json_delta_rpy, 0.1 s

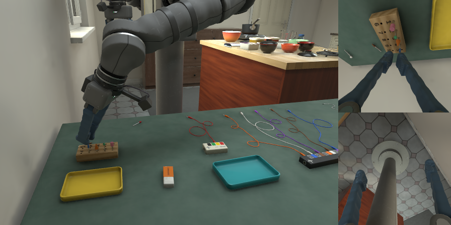R 290 178 211, 0 0 -100, 78 -62 0, 124. L 478 597 62, 38 -28 -88, 58 82 -2, 8. Camera 486 1138 336, -36 -85 -39, -92 39 1

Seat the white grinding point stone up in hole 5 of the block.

{"left": {"position": {"x": 1.1, "y": -22.1, "z": -0.4}, "rotation": {"roll": 1.2, "pitch": 3.3, "yaw": 2.6}, "grip": 0.14}}
